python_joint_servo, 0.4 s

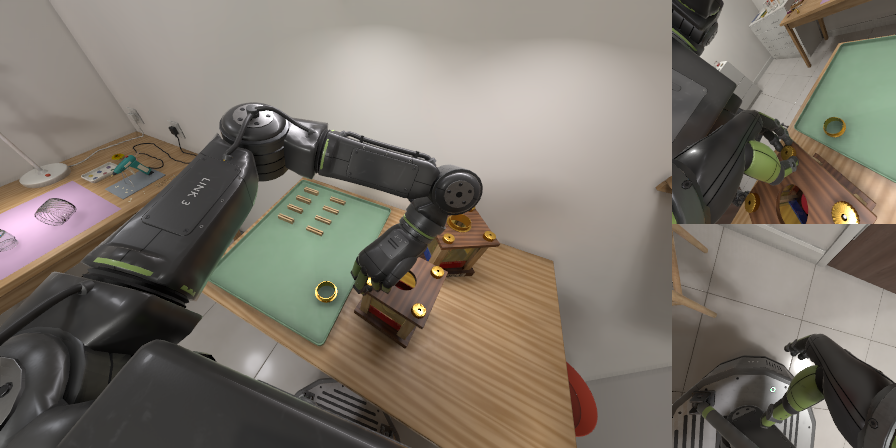R joints -35 14 -4 42 -93 8 -133, -63 -312 445, 37 52 -77, -37 -67 -64, 96, tips 15 -12 123, 21 106 124, 4 106 125, -13 107 122, -28 104 102. L joints 98 7 -100 93 125 -107 -133, 326 26 1017, 0 0 -100, 77 -64 0, 19, tips 21 -31 123, 24 -64 125, 3 -64 125, -10 -41 57, -22 -42 51. Torso joints 456. Base. Head 19 48. Camera 95 24 1424, 63 22 -74, 32 -95 0
right.servo_j([-0.617, 0.240, -0.079, 0.724, -1.631, 0.145, -2.313])
right.gripper.move(0.096)
right.move_thumb(0.015, -0.012, 0.123)
right.move_index(0.021, 0.106, 0.124)
right.move_middle(0.004, 0.106, 0.125)
right.move_ring(-0.013, 0.107, 0.122)
right.move_little(-0.028, 0.104, 0.102)
left.servo_j([1.714, 0.113, -1.742, 1.629, 2.175, -1.863, -2.315])
left.gripper.move(0.019)
left.move_thumb(0.021, -0.031, 0.123)
left.move_index(0.024, -0.064, 0.125)
left.move_middle(0.003, -0.064, 0.125)
left.move_ring(-0.010, -0.041, 0.057)
left.move_little(-0.022, -0.042, 0.051)
torso.move(0.456)
base.move(0.000, 0.000, 0.000)
head.move(0.329, 0.837)

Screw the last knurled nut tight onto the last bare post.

right.servo_j([-0.617, 0.240, -0.078, 0.724, -1.630, 0.146, -2.314])
left.servo_j([1.714, 0.112, -1.742, 1.629, 2.175, -1.863, -2.315])
left.gripper.move(0.031)
left.move_thumb(0.016, -0.024, 0.124)
left.move_index(0.024, -0.069, 0.126)
left.move_middle(0.005, -0.069, 0.126)
left.move_ring(-0.010, -0.042, 0.062)
left.move_little(-0.021, -0.039, 0.058)
